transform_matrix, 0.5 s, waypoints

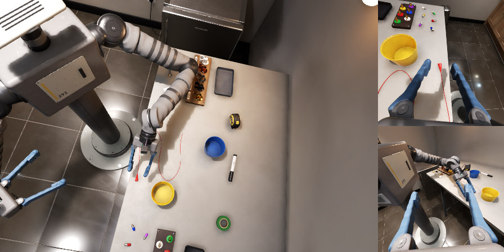R 340 -225 282, -10 96 -25, 99 11 3, 124. L 500 -10 72, 39 -66 -64, -86 -51 0, 56. Camera 655 -17 1054, -16 30 -94, 66 74 12
right matrix: -0.060 0.994 -0.095 0.340 0.247 0.107 0.963 -0.225 0.967 0.034 -0.252 0.282; gripper: 0.124
left matrix: 0.324 -0.863 0.388 0.500 -0.555 -0.506 -0.661 -0.010 0.766 -0.001 -0.643 0.072; gripper: 0.056

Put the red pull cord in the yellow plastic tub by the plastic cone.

left matrix: 0.319 -0.868 0.382 0.516 -0.558 -0.497 -0.664 -0.037 0.766 -0.001 -0.643 0.034
